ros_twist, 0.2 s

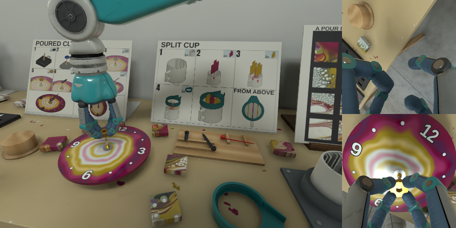R 492 -98 954, -1 0 -100, -80 -60 1, 17, tips 0 -15 122, 16 0 122, 0 15 122, -15 0 122. L 481 203 1005, 50 -9 -86, -74 -57 -36, 32, tips 0 26 122, 19 0 91, 0 -20 123, -19 0 91. Base. Head -34 27. Camera 153 -51 1152, 74 -49 -45, -55 -83 0

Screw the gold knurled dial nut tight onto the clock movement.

right_twist: {linear: {x: -0.004, y: -0.004, z: -0.022}, angular: {x: 0.00, y: 0.00, z: 0.00}}
right_gripper: {position: 0.003}
right_thumb: {thumb_x: 0.000, thumb_y: 0.000, thumb_z: 0.000}
right_index: {index_x: 0.000, index_y: 0.000, index_z: 0.000}
right_middle: {middle_x: 0.000, middle_y: 0.000, middle_z: 0.000}
right_ring: {ring_x: 0.000, ring_y: 0.000, ring_z: 0.000}
left_twist: {linear: {x: 0.000, y: 0.000, z: 0.000}, angular: {x: 0.00, y: 0.00, z: 0.00}}
left_gripper: {position: 0.032}
left_thumb: {thumb_x: 0.000, thumb_y: 0.000, thumb_z: 0.000}
left_index: {index_x: 0.000, index_y: 0.000, index_z: 0.000}
left_middle: {middle_x: 0.000, middle_y: 0.000, middle_z: 0.000}
left_ring: {ring_x: 0.000, ring_y: 0.000, ring_z: 0.000}
cmd_vel: {linear: {x: 0.000, y: 0.000}, angular: {z: 0.00}}
head: {pan: 0.00, tilt: 0.00}
